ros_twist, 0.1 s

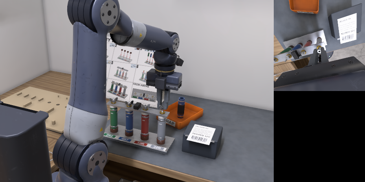R 425 -96 168, 0 0 -100, 1 -100 0, 12. Camera -504 -400 652, 84 36 -41, 40 -92 1

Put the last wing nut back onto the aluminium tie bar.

twist: {linear: {x: 0.000, y: -0.001, z: -0.014}, angular: {x: 0.00, y: 0.00, z: 0.00}}
gripper: {position: 0.000}
